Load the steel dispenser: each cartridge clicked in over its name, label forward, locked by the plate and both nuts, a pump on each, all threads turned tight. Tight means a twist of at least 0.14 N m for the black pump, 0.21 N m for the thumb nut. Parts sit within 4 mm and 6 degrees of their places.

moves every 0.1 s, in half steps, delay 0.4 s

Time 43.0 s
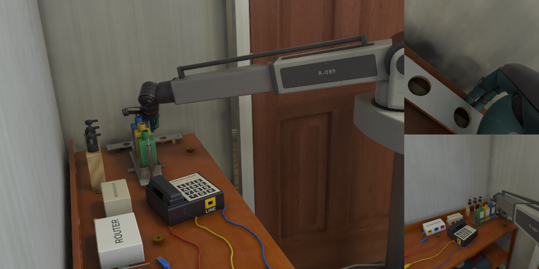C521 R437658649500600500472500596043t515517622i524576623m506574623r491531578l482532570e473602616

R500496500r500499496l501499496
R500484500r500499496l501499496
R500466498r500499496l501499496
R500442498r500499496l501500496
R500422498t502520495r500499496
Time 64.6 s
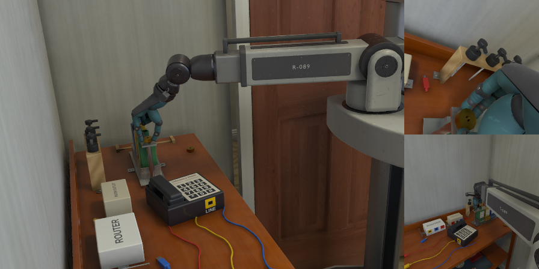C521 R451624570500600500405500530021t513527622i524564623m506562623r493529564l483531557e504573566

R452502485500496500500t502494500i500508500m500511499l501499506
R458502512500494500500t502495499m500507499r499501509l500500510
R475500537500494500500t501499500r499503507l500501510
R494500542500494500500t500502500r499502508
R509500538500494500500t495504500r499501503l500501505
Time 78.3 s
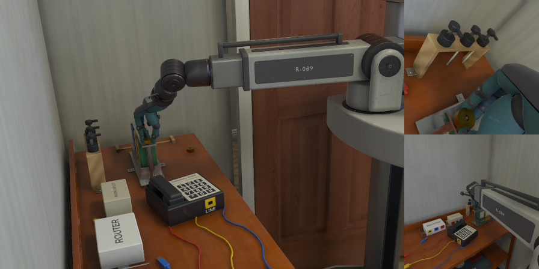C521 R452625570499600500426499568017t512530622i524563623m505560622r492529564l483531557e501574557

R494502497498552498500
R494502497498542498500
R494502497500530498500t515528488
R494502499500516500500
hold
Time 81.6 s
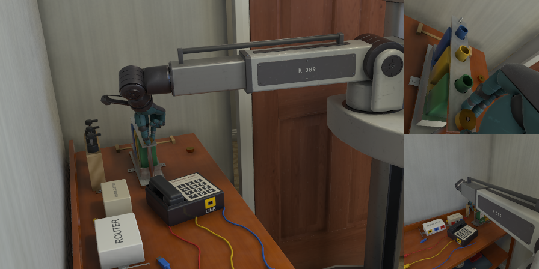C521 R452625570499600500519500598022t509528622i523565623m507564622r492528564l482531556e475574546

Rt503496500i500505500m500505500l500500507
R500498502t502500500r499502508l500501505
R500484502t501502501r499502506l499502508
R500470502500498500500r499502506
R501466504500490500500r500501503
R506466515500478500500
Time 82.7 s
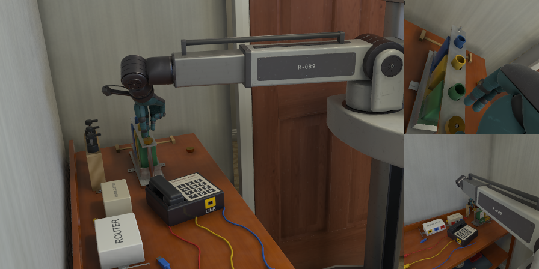C521 R452618571499600500513500599037t515522622i523573623m507574622r491532578l482532569e478568548

R538530586500442502500
R538536586500442502500
R540542587500442500500
R538550586502442500500
R536558584502442502500
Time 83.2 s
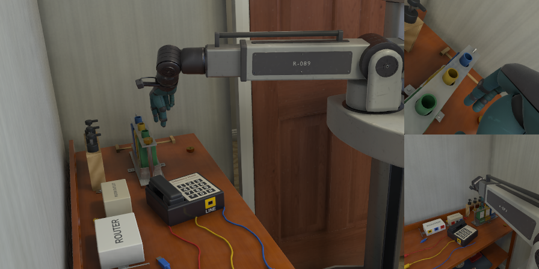C521 R460618589500600499464501593037t515522622i523573623m507574622r491532578l481532571e501569567

R535566580500440502500
R532572571500444500500
R524576558500450500500
R515572538500458500500
R507554519500472500500
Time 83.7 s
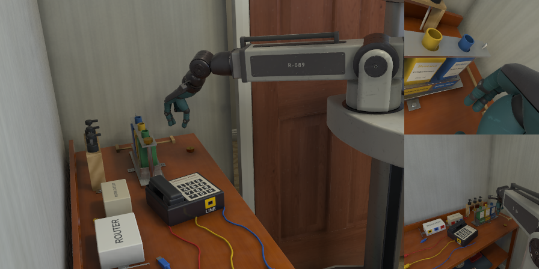C521 R472631615500600500416500555037t515522622i523573623m507574622r491532578l481532571e520579595

R503534507502486500500
R500516502502494500500
hold
hold
R498502498i501498500m500501501
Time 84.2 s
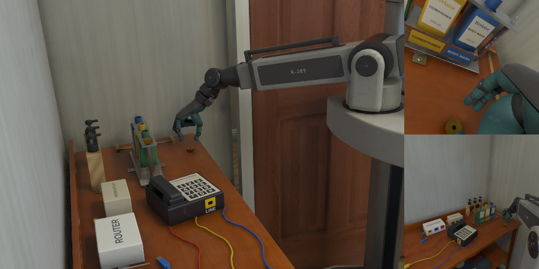C521 R478649628500600499402501517037t515522622i523573623m507574622r491532578l481532571e526594615

R498514498t500504500i501494500m500497501
R498528498t500505500i500493500m500496500
R498534498t500505500i500493500m500494500
R498530498t500504500i500493500m500494500
R498518500t500504500i500493499m500495500
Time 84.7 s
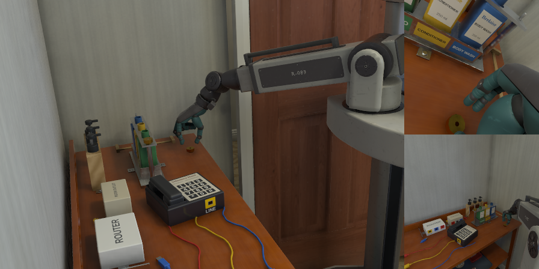C521 R478652629500600500401500513036t515522622i524572623m507574623r491532578l481532571e527596616

Rt500499500i500496500m500494500
Ri499499500m500494500
Rt500501500i499499500m500499500
Rt501509498i499497500m500499499r500499499l501500499
Rt501515496i499494499m500497498r500499496l502499496
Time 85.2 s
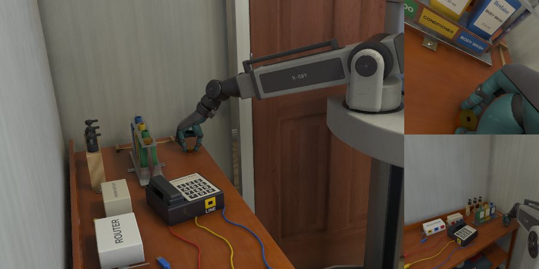C521 R478659629500600500401500513023t515527622i524563623m507566623r491532578l481532571e526602616

hold
Ri499493499m499494498r500499496l502499496
R498498498r500499496l502499496
R498488498r500499496l501499496
R496474499500498500500r500499496l501499496
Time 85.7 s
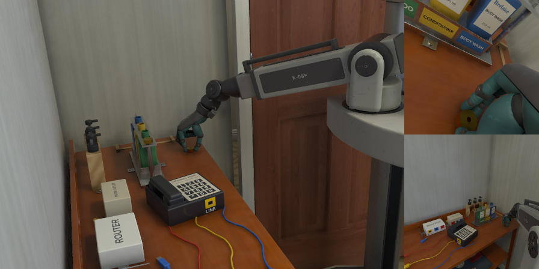C521 R478659629500600500401500513021t515528622i524562623m507564623r492531576l482532568e526602616

R490450501500492500500t501513496r500499496l501500496
R478428501500484500500r500499496
R458414500500474500500t501514496r500499496l500500498
R439408499500468500500t501515495i499492498m500493497r500499496l500500498
R427412502500466500500t501517495r500500496
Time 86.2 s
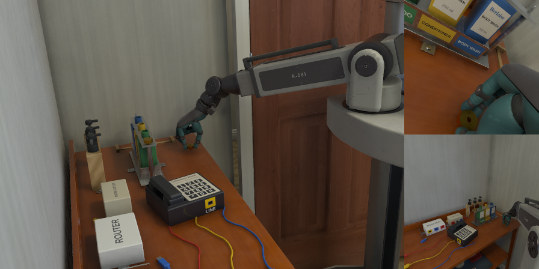C521 R478655629500600500401500512020t515528622i524562623m506564623r492530571l484530562e526599616

R419418503498464500500r500500496l500501499
R411424501498462500500t501516495l500501499
R407430501500460502500r500500497
R407442501500458502500
R413458502500458500500
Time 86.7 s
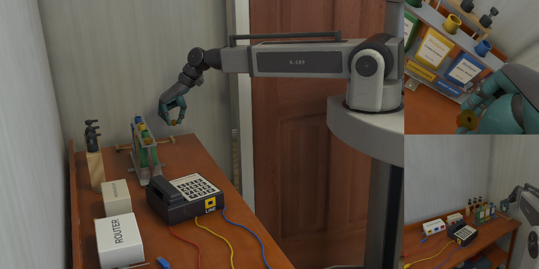C521 R463631629501600501401501484020t515528622i524562623m506564623r492528566l483530558e514581623

R429484502500464500500
R451506501498472502500
R476520499498482502500
R492524499500492500500
R498516498t502513496i499493498
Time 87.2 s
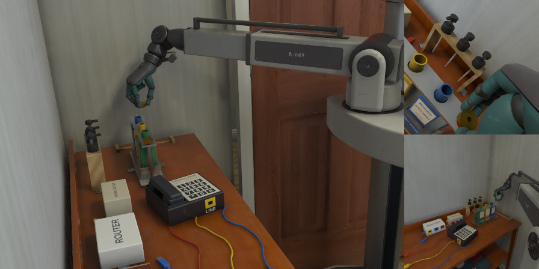C521 R439616630501600501415501448020t514529622i524562623m506564623r492528564l483531556e485566634

Rt502511497i499494499m500495498
hold
Rt501511497
hold
R500504500
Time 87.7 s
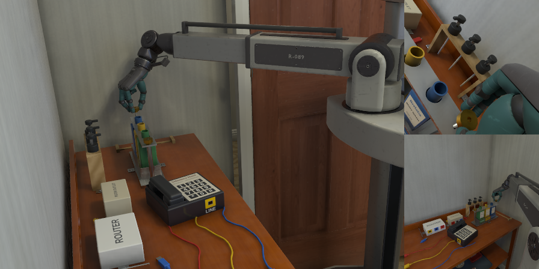C521 R434620630500600500422501438020t515528622i524562623m506564623r492528564l483531556e475569638

R500508500
R498510500498500500500
R498510498
R500510498
R500510500
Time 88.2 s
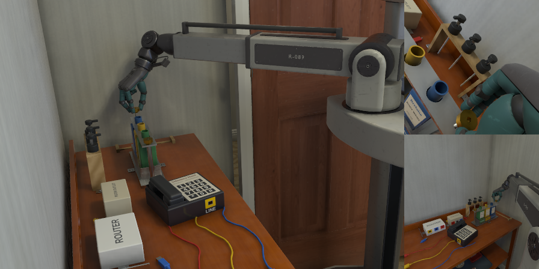C521 R434621630500600500421500438020t515528622i524562623m506564623r492528564l483531556e476570638

R498510500
R498512498
R498512498
R498500500t501513496i499493498m500494498
Rt501514496
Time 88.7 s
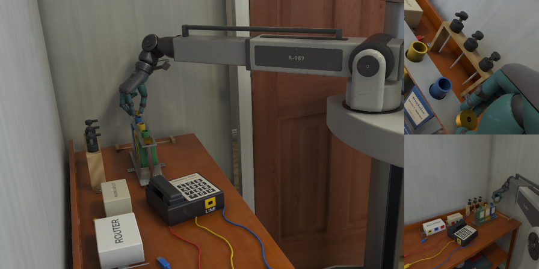C521 R434623630500600499422500438020t515528622i524562623m506564623r492528564l483531556e476572639

hold
hold
hold
hold
R498500500502518500500t500511497i498494499m500495498
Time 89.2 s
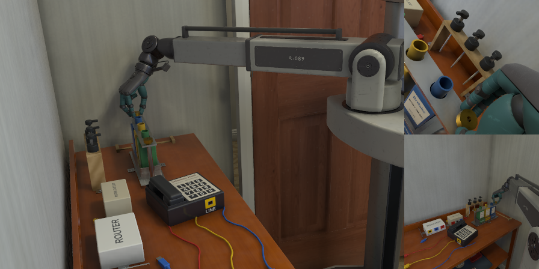C521 R434624630500600499422500438020t515528622i525562623m506564623r492528564l483531556e476573639

R498498500504540503500t501516495i498491498m500492497l501500501
R498498500502562502500t502522492i497488497m500490496
R498500500500578500500t502520493i498489497m500491496
R498500500500586500500t502521492m499490496
R498500500500584500500t502517494i498491498m499492497
R498500500500568500500t501506498i499497499m500497499r500500499
R498498500502548500500t500499500i499500500m501500500r499500500l499500500
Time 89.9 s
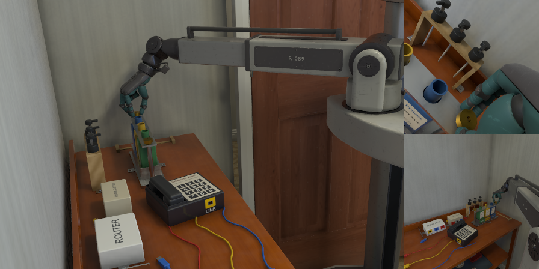C521 R434624630500600500407500462019t515529622i524562623m506564623r492528564l483531557e481573632

R498498500502526500500i500501500m501501500r499500500l499500500
R498500498t500499500m500501500r500500499l501500500
R492500489500502500500i500501500m500501500r501500500l501500500
R483500479t501498500i500503500m500503500
R467500477500498500500t501495500i500509500m500507500r500500503l500500502
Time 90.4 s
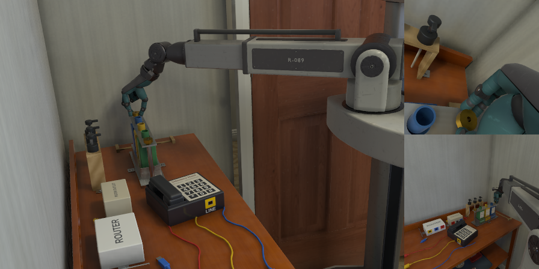C521 R434624630500600500404500529021t515527622i525562623m506564623r492528564l483531557e485573616

R454502485500494500500t501494499i499510500m500507500l500500508
R458502510500494500500t500497500i499507500r499501509l500500506
R473500533500496500500t500501500r499501506l500501509
R494500540500496500500t500502500r499501504
R511500538500494500500r500501503l500501505
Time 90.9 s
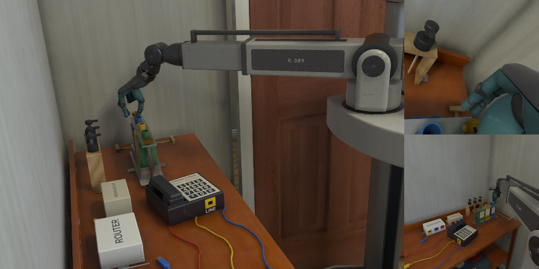C521 R430624627499600500405499532028t515524622i525566623m507568623r493528565l483531557e481573613

R524502530500494500500t492499500r500501503l500501504
R534504517500494500500t490494501r500501503l500501502
R539504497500494500500t490488502l500501502
R532504474500494500500t494485503l500501502
R520502458500494500500t498486503r500501501
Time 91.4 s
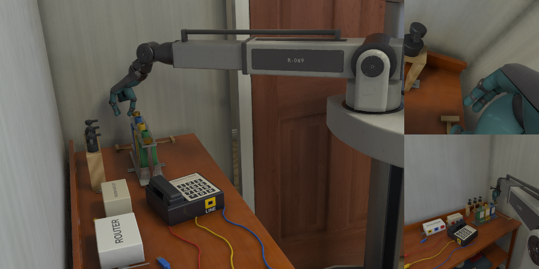C521 R424624633500600500404500528030t522528621i524573623m507573623r492530574l482531566e476573620

R505500450500494500500t503490502
R480500459500494498500t505498501l500500501
R459500476500496498500t505504500l500500501
R457502504500496500500t503506499
R469500530500494500500t502505499
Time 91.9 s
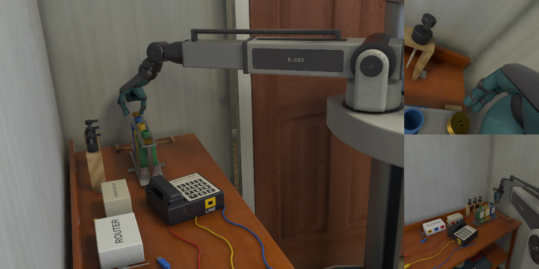C521 R432624631499600500403499523039t509519622i524573623m507573623r492531578l482532569e483573619

R488500539500494500500
R506500539500494502500
R521502533500494502500t492499500
R533504523500494500500t489493501
R536504501500494500500t490487502
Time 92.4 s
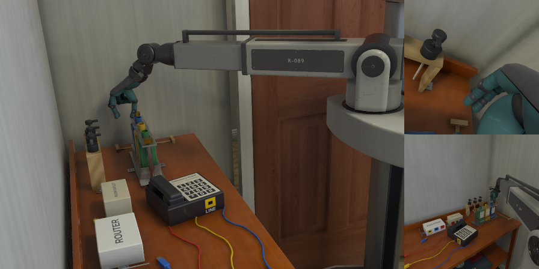C521 R425624627500600500402500519038t517520623i524573623m507573623r492532579l482532570e475573618

R535504481500494500500t494484503
R526502461500494500500t498486502
R511500451500494500500t502490502
R484500457t504499501
R460500470500496498500t505504500
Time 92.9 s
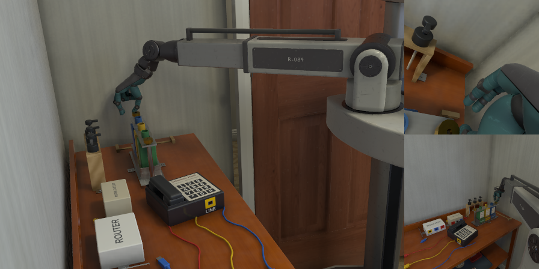C521 R429624634499600500401499513028t512530620i524573623m507573623r492532579l482532570e480573625

R457500502500494498500t504506499
R466500527500494500500
R484500538500494502500
R503502539t495503500
R519502535500496500500t492499500
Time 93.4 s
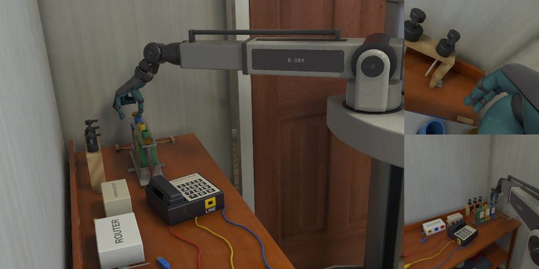C521 R428624624500600500400500508041t512517623i524573623m507573623r492532579l482532570e480573617

R529504526500494500500t490493501
R535504507500492500500t491487502
R536504485t494485503
R529502464500494500500t498486503
R517500452500494500500t502490502
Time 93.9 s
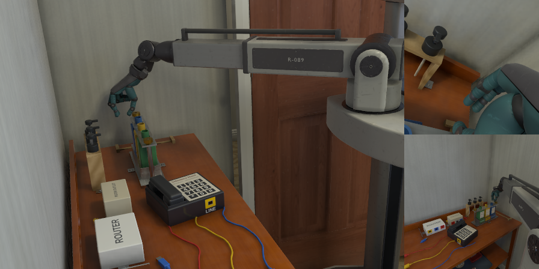C521 R425624632500600500400500504026t520533620i524573623m507573623r492532579l482532570e476573625

R490500456502496500500t504498501
R464500469500496500500t504504500
R456500496500494500500t504506499
R462500523500494500500
R481500536500494500500t500503499
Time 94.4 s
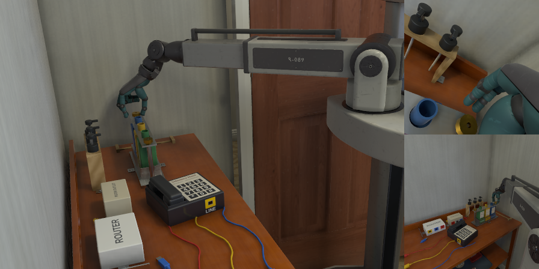C521 R432624628500600500400500498041t510517623i524573623m507573623r492532579l482532570e483573622

R496502540500496500500t495503499
R513502536500496500500t491499500
R526502530500494500500t490494501
R537504511500492500500t491488502
R538504489500494500500t495486503
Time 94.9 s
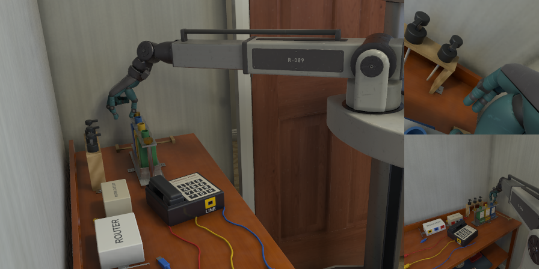C521 R424624627500600500400500494034t522524622i524573623m507573623r492532579l482532570e475573624

R533502468500496500500t499486503
R520500456500494500500t503491502
R494500455500494500500t503496501
R469500461500496500500t504502500
R459502490500496500500t503505499
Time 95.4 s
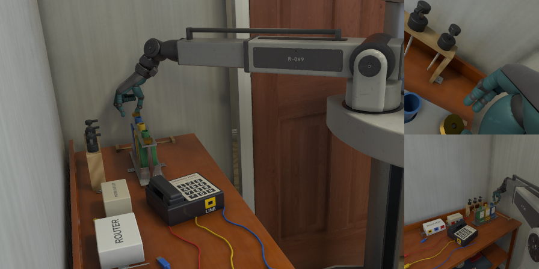C521 R430624632500600500401500489034t509525621i524573623m507573623r492532579l482532570e480573629

R461500521500494500500
R475500535500494500500t501504499
R490500539500494500500t494504499
R509502538500494500500t490500500
R524504532t489495501
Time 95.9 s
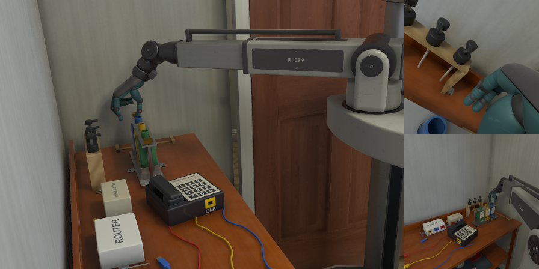C521 R427624623500600500401500484040t514518623i524573623m507573623r492532579l482532570e478574622

R535504513500494500500t491490502
R539504495500494500500t495487503
R536502487t499487503
R529500484t503490502
R514500490t504498500
